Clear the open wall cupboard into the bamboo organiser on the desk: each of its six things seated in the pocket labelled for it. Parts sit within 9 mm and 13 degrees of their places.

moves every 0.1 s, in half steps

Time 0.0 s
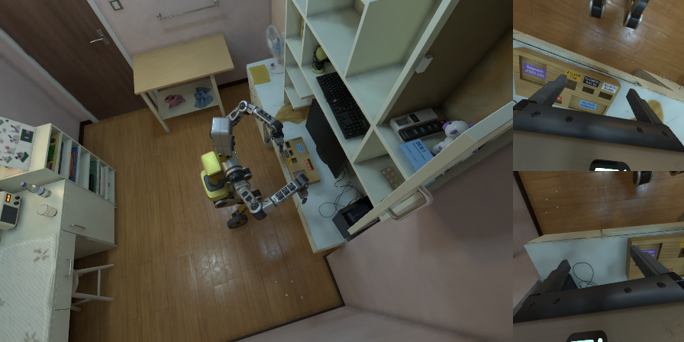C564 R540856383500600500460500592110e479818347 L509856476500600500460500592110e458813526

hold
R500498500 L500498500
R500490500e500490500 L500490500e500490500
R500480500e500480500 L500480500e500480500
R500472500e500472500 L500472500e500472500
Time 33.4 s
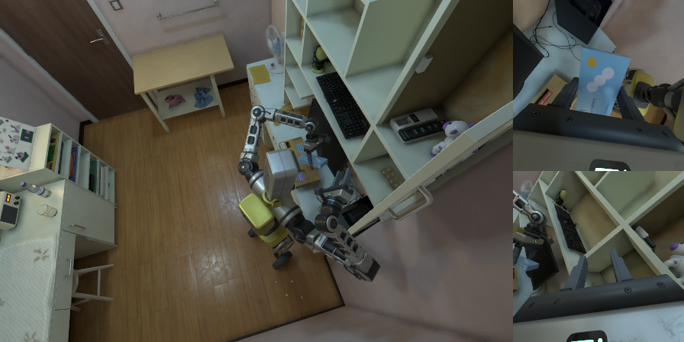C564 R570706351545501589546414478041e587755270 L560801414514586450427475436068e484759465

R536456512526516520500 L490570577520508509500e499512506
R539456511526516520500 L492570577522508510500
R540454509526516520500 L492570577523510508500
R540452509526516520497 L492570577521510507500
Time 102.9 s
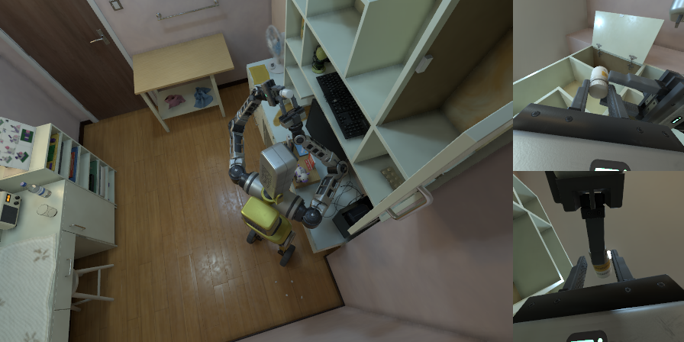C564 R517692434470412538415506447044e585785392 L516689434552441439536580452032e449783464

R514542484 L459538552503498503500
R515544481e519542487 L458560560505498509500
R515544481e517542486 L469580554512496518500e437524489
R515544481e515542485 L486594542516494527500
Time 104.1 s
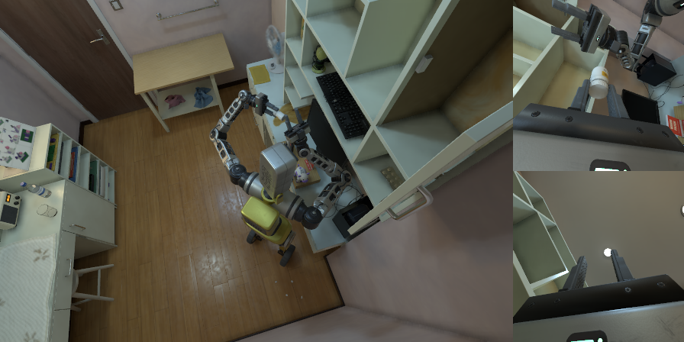C564 R523710426470412538415507447044e593802385 L510750457580503440486598486032e420793457

L514610498517490532500
L515614496517490532500
L519612493517490532500
L520610494517490532500
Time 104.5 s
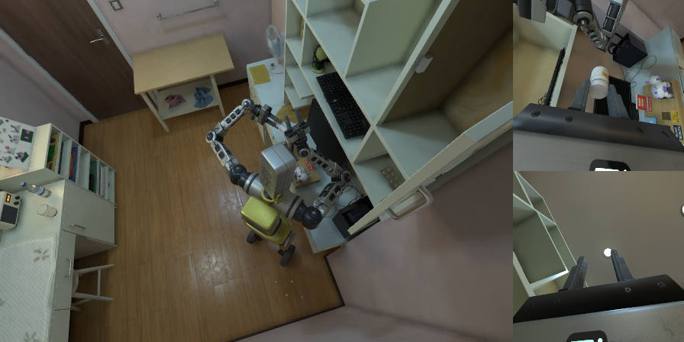C564 R523710426470412538415507447044e593802385 L513776455581529449464593496032e414795454

L523608497519490531500e492500494
L524604500519490531500e500498500
L525600503517490532500e510500507
L524596504517490532500
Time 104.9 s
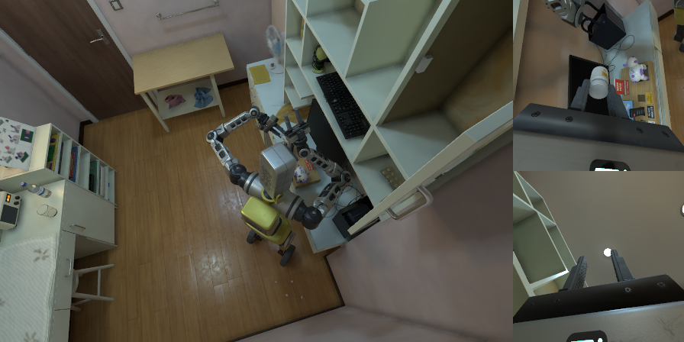C564 R523710426470412538415507447044e593802385 L518796455575551459445583504032e415795454

L525592509519490531500
L526592510519490531500
L526588510519490531500
L527584512519490531500
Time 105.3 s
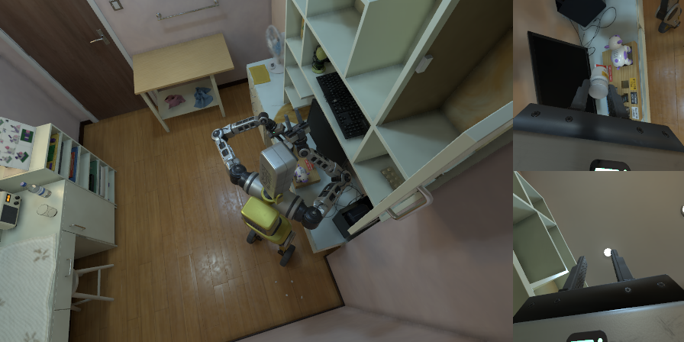C564 R523710426470412538415506447044e593802385 L525819458561575475424565510032e422797457

L527582514519490531500
L526582516518490532500
L526580516519490531500
L528580517519492531500e567500517
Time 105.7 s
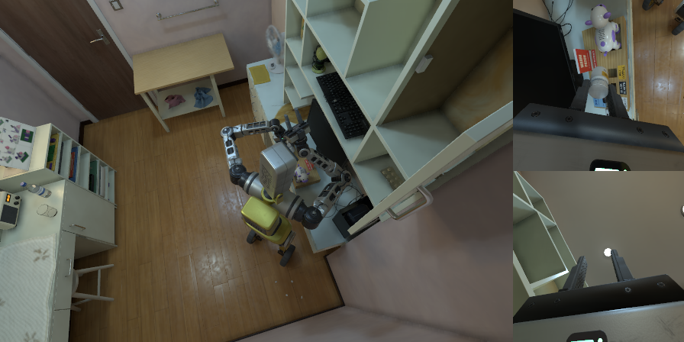C564 R523710426470412538415506447044e593802385 L531838461542590490410543512032e434799462

L528580517519492531500e570500514
L526582516519490531500e573514509
L526588516519490531500e582518504
L526592516519490531500
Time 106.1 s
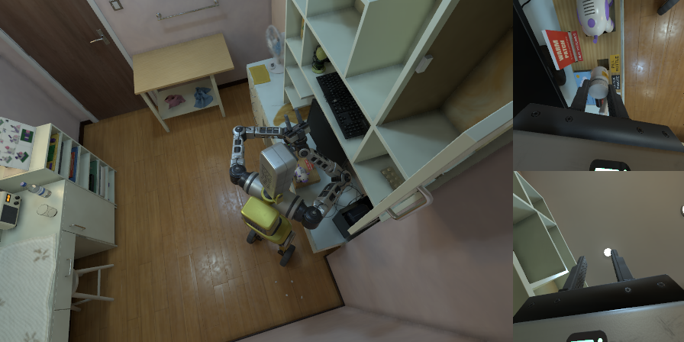C564 R523710426470412538415507447044e593802385 L537857465519598506402518510032e452801464

L526596516518492528500
L523598512515494524500
L516588509512494516500
L509572504507496510500
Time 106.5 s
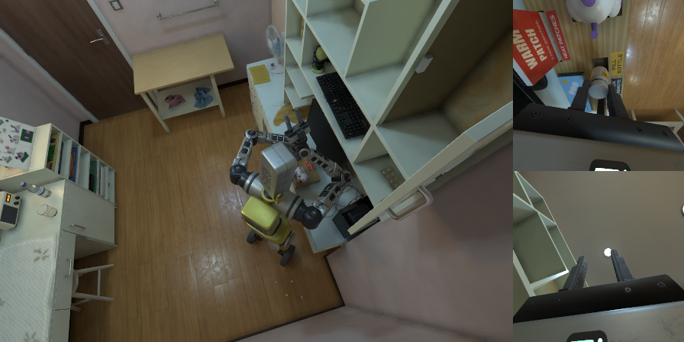C564 R523710426470412538415506447044e593802385 L541877467502598517400501506032e468807461

L504540502
hold
L500500500
L500500500500500500500
hold
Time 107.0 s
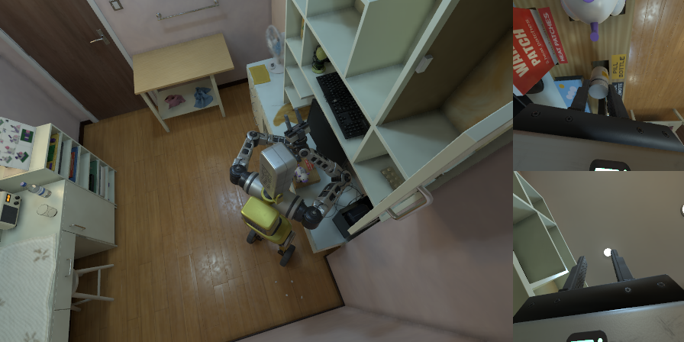C564 R523710426470412538415507447044e593802385 L541880468501598518400500505032e470810460

L499508497499500497500
L497516497496500494500
L498520499
L500522500
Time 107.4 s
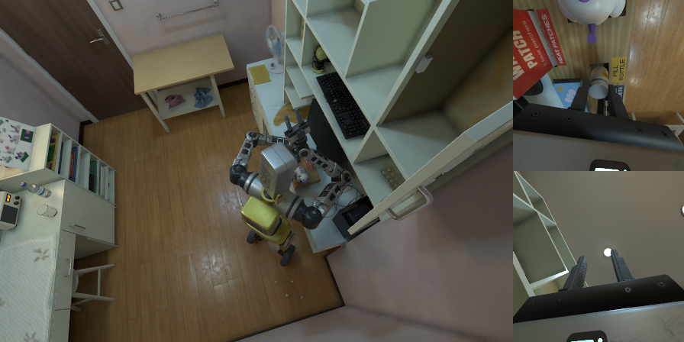C564 R523710426470412538415507447044e593802385 L541883467504599516400503505032e469811460

L500530500
L500534500
L500528500501502498500
L500520500
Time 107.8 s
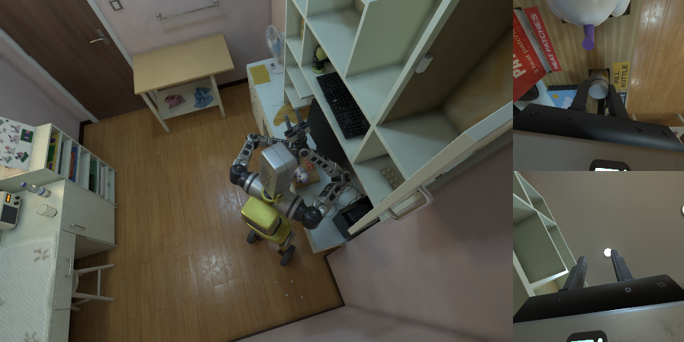C564 R523710426470412538415507447044e593802385 L541890467504599516400503506032e470815459

L500512500500500500500
hold
hold
L500500500500500500512
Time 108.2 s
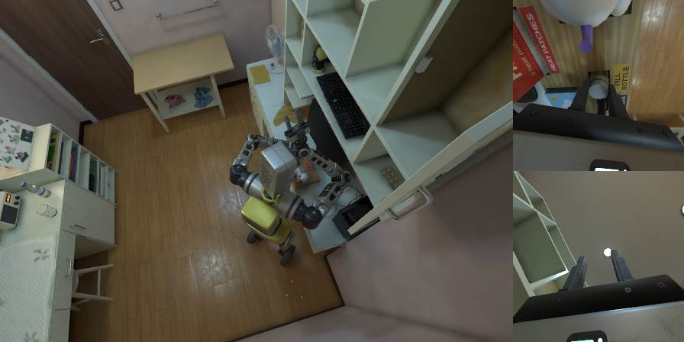C564 R523710426470412538415507447044e593802385 L541891467504599516400503506032e470815458

hold
hold
hold
L498496499
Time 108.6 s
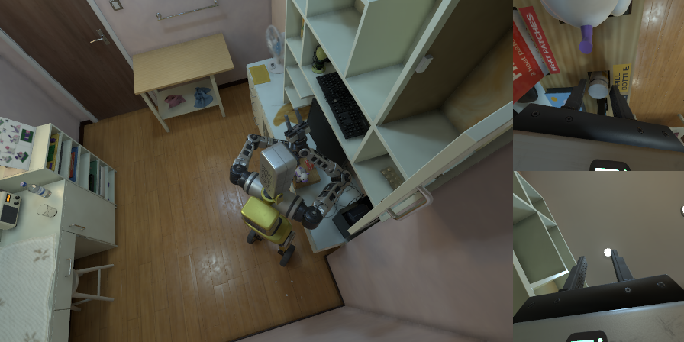C564 R523710426470412538415507447044e593802385 L541891467504599516400503506044e470815458

L497476497
L499454493
L500440491
L498434490
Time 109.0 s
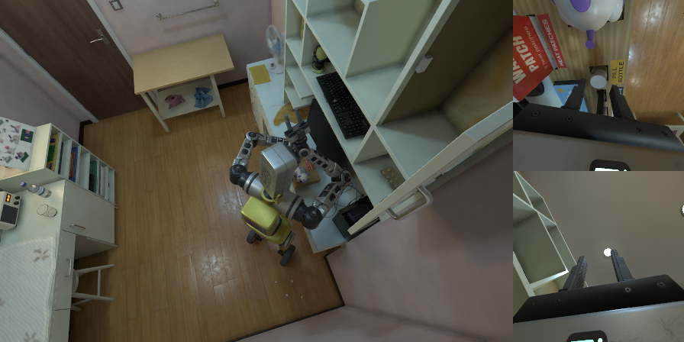C564 R523710426470412538415507447044e593802385 L541883466504599516400503506044e468811460

L496428489
L495422487
L496418485
L497422488
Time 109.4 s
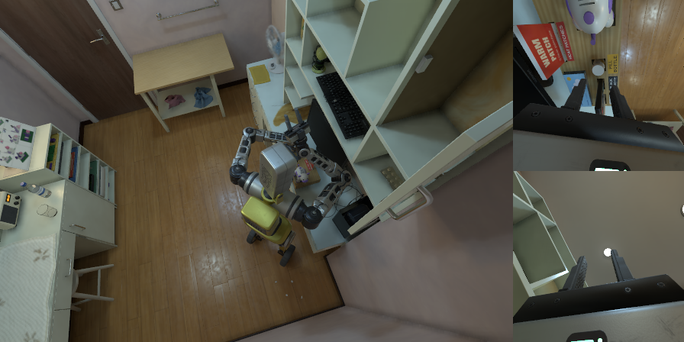C564 R523710426470412538415507447044e593802385 L540865463504599516400504506044e466803462

L499454493
L501486498
L500500500
hold
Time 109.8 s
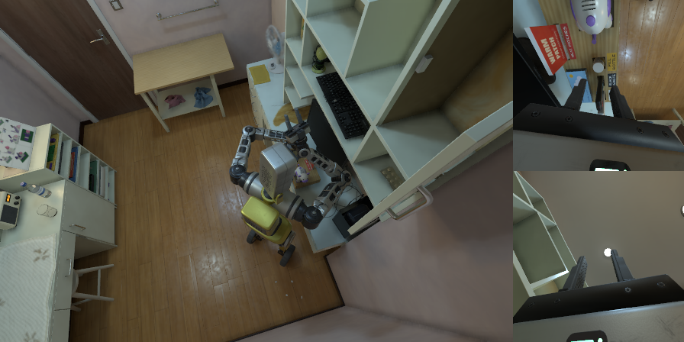C564 R523710426470412538415506447044e593802385 L540859462504599516400503506044e466800463

hold
hold
hold
hold
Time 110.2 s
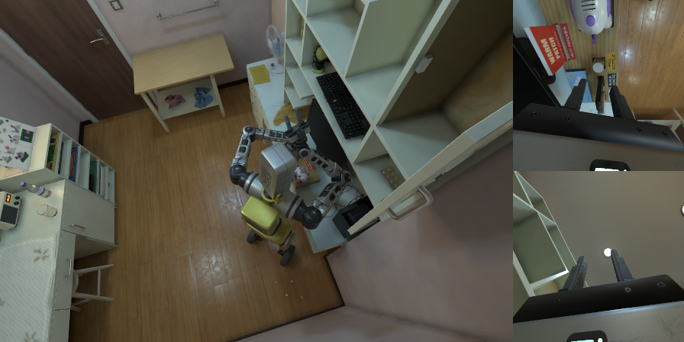C564 R523710426470412538415507447044e593802385 L539859462504599516400503506044e466800463

hold
hold
hold
hold
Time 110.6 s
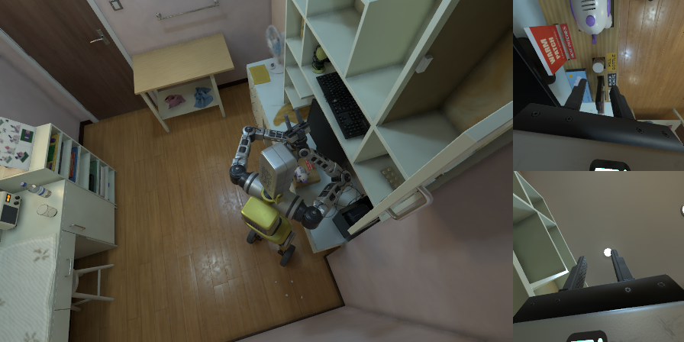C564 R523710426470412538415507447044e593802385 L539859462504599516400503506044e466800463

done
